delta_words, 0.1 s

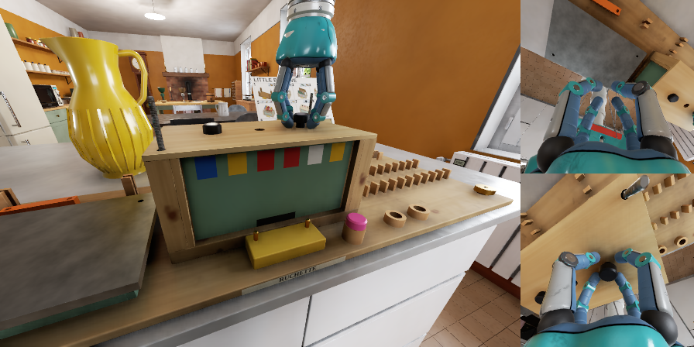R 65 43 313, 0 100 1, 56 1 -83, 32, tips 0 -23 123, 23 0 123, 0 23 122, -23 0 122. L -257 -52 175, -1 100 1, -7 -1 100, 22, tips 0 18 123, 18 0 123, 0 -18 123, -18 0 123. Base. Head -17 24. Camera 208, 0 41 91, 100 0 0

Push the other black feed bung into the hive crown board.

R down 1 open 5t500500500i501500500m500504500r494500501 L right 0t500500500i500500500m500500500r499500501 B500500500 E501500
